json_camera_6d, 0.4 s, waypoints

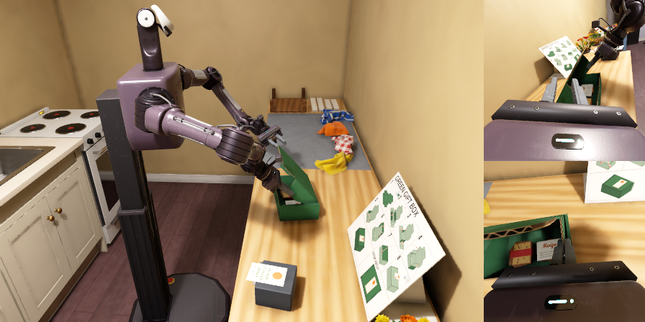R 192 124 1383, 76 58 30, -2 49 -87, 2. L 175 -76 1582, 44 44 -78, -82 56 -14, 28. Base. Camera 870, -4 -89 -45
{"right": {"position": [0.192, 0.124, 1.383], "rotation": [0.651, -0.656, -0.382, -0.021, 0.487, -0.873], "gripper": 0.002}, "left": {"position": [0.175, -0.076, 1.582], "rotation": [-0.374, -0.702, -0.606, -0.819, 0.557, -0.139], "gripper": 0.028}, "base": [0.000, 0.000, 0.000]}

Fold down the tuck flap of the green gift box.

{"right": {"position": [0.193, 0.127, 1.384], "rotation": [0.663, -0.649, -0.373, -0.017, 0.485, -0.874], "gripper": 0.000}, "left": {"position": [0.172, -0.077, 1.572], "rotation": [-0.558, -0.678, -0.478, -0.801, 0.590, 0.099], "gripper": 0.031}, "base": [0.000, 0.000, 0.000]}
